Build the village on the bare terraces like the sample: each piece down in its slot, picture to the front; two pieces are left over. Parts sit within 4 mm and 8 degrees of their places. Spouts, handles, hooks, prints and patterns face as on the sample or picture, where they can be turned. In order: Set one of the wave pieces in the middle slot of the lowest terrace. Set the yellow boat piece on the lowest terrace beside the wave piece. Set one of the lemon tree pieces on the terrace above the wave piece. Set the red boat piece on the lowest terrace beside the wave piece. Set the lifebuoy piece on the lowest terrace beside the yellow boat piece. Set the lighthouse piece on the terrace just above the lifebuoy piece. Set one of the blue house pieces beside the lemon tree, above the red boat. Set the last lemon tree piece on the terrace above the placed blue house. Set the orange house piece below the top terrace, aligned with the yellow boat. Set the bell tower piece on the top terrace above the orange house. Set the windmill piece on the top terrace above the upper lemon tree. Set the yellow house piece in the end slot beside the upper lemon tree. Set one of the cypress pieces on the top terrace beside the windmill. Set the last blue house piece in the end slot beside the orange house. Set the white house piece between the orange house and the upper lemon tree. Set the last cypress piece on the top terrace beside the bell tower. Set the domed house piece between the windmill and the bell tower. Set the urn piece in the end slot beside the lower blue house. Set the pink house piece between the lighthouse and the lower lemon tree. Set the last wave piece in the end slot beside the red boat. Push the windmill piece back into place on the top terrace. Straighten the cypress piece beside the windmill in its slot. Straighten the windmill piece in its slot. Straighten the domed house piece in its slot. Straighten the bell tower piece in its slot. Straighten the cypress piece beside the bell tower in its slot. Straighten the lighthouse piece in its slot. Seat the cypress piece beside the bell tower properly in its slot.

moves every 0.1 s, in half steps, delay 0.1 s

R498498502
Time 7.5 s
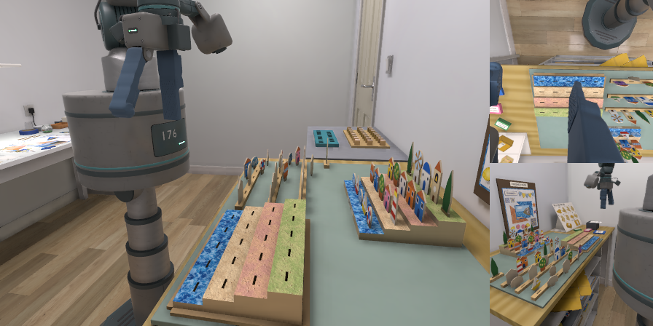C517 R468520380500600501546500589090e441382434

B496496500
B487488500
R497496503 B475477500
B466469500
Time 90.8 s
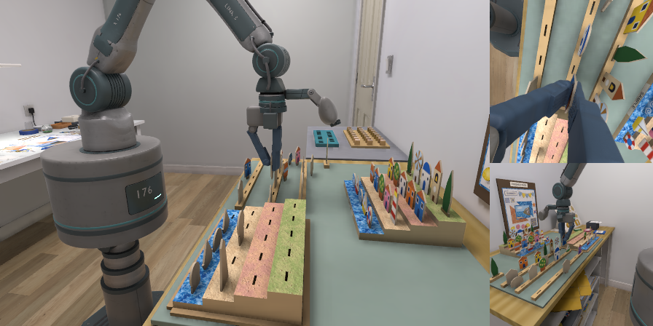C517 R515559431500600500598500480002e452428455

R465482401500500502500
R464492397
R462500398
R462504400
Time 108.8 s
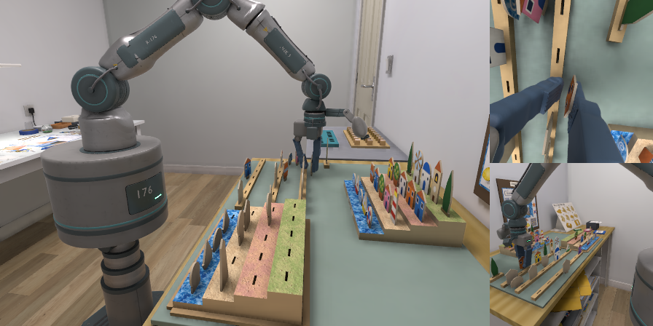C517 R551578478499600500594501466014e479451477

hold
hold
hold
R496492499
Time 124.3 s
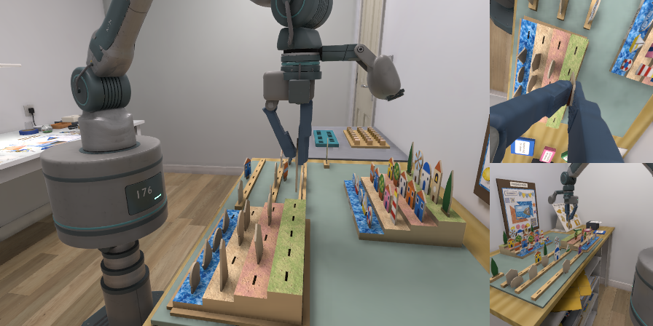C517 R522541379499600502598501480002e454439432

R472518396
R475526413
R480534435
R491536465
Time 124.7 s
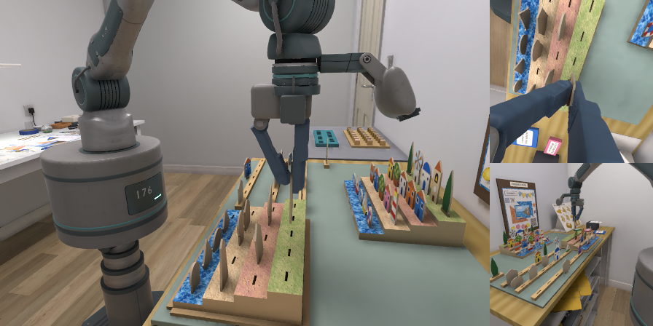C517 R517546358499600502598501480002e454449419

R496532489
R500518502
R499504504498500498500
hold
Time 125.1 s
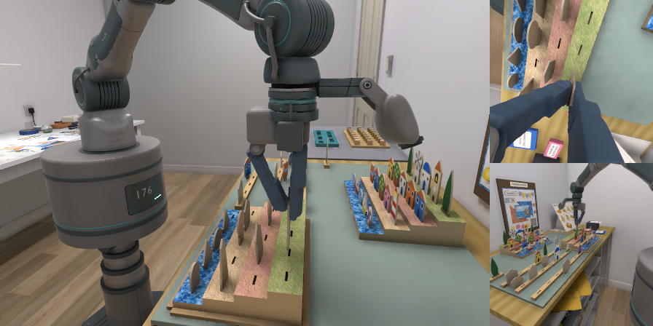C517 R516553353499600501598501480002e455453416

hold
hold
hold
R501498504
R501496506
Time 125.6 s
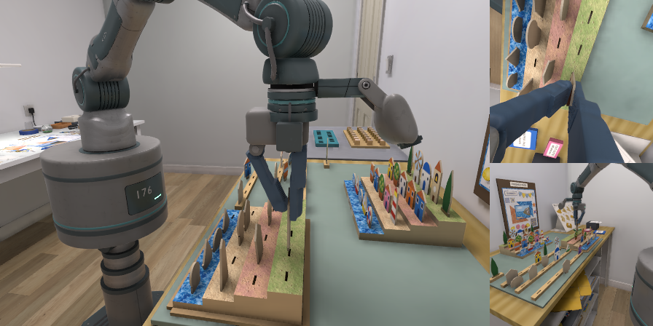C517 R516553353500600501598500480002e454453416

hold
hold
hold
R499500504
R499504504
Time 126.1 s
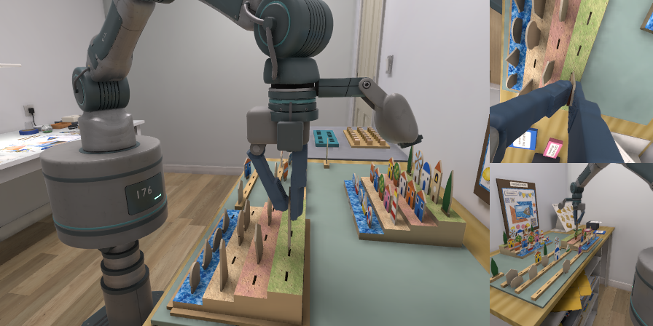C517 R516553353500600501598500480002e455453416

R499510504
R498514502
R498514502
R498512502
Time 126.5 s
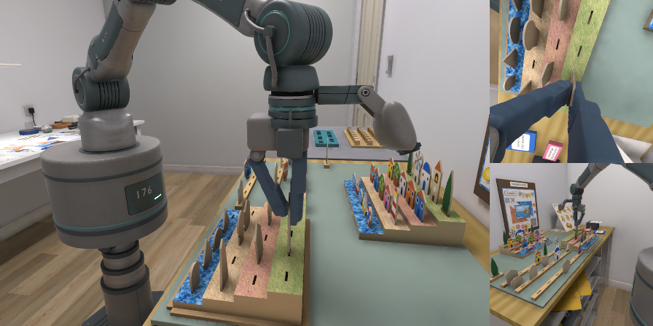C517 R516555353500600501598501480002e455453416

R499508504
hold
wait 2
R499498504500500500510
hold
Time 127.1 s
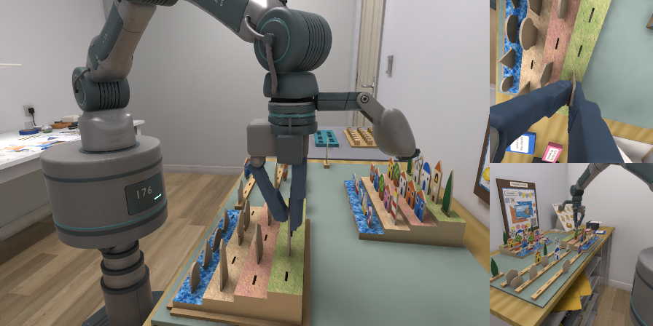C517 R516557353500600500598500480002e455454416

hold
R500498502
hold
R500496502500500500493
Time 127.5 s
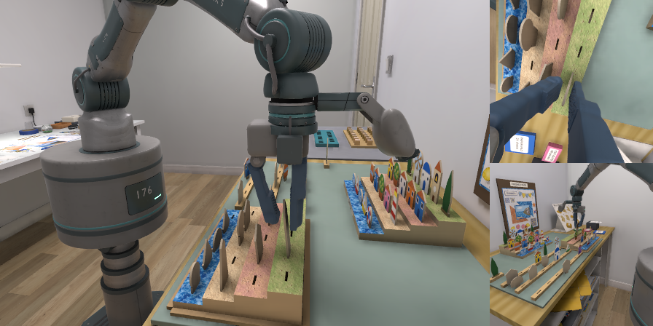C517 R516557353500600500598500480016e455454416

hold
hold
R500488502500500500505
R502474502
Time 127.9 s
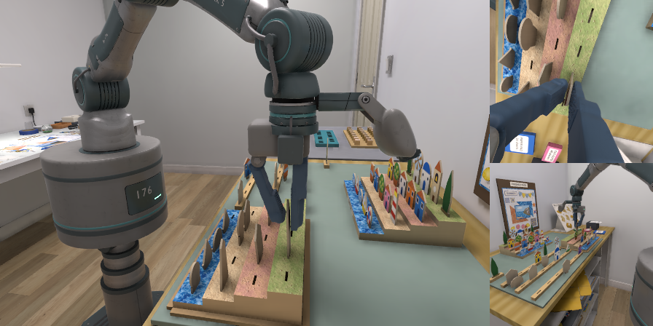C517 R516557353500600500598501480008e455454416

R504448501
R502420502
R505416523
R513438561
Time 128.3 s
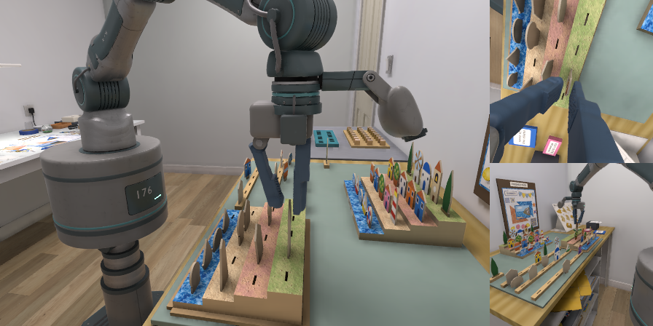C517 R517548353500600500598501480015e454452417

R525472597
R530496612
R529510617
R528516615
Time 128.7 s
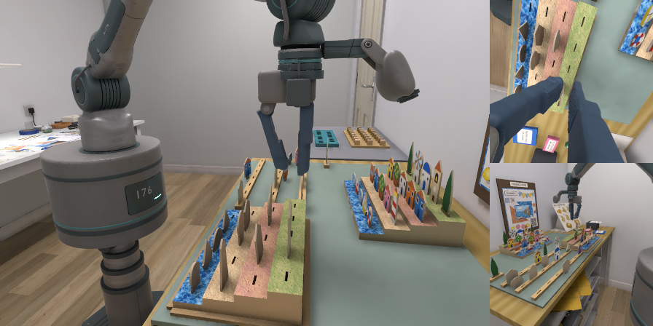C517 R521541369500600500598500480015e454442427

R528518615
R528518615
R527520617
R527520615
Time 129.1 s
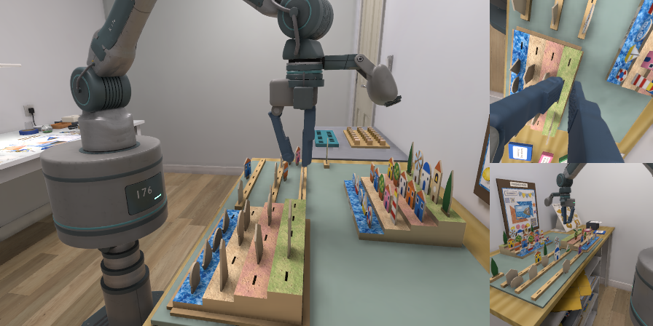C517 R527545392499600500598501480015e456437438

R526526605
R523530589
R514534565
R507534533
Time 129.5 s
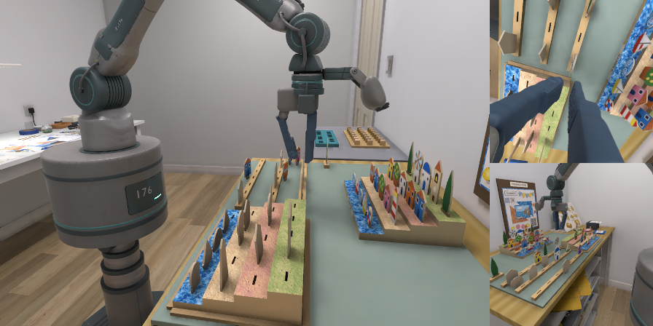C517 R533550413499600500598501480015e459436447

R501524512
R498512502
hold
hold
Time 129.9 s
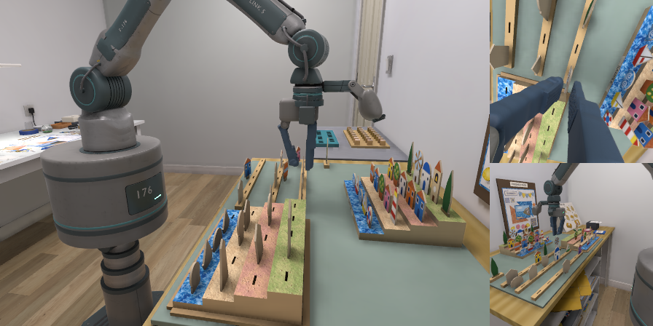C517 R534556418499600500598501480015e462437449

hold
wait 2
R497496497
hold
hold
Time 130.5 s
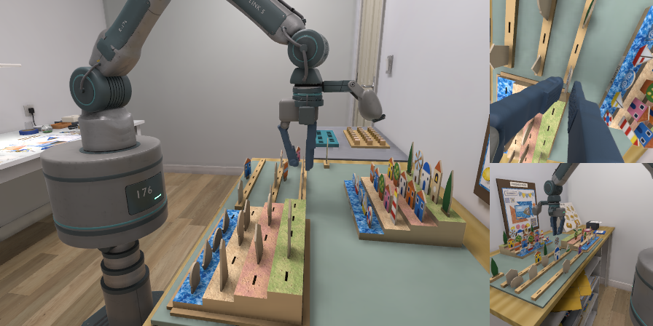C517 R534556417499600500598501480015e462437449

hold
R496510501
R496522501
R498536500
R498542500
